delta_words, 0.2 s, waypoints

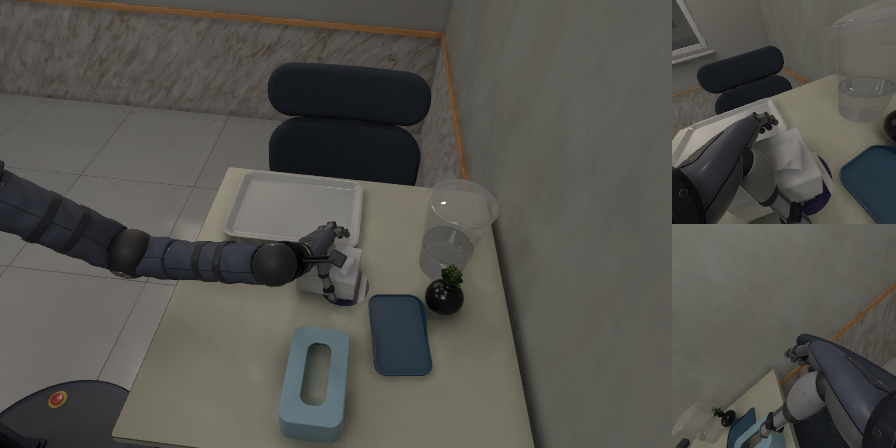R -157 488 54, 69 26 68, 70 0 -71, 96, tips 15 -12 123, 21 106 124, 4 106 125, -13 107 122, -28 104 102. L 39 713 544, 44 89 8, -16 17 -97, 96, tips 15 29 113, 21 -122 114, 4 -122 115, -13 -123 111, -29 -120 90. Camera 764, 3 73 68, 100 -4 0

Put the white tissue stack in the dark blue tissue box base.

R right 0 L down 1 tipaway 0t500500500i500500500m500500500r500500500l500500500
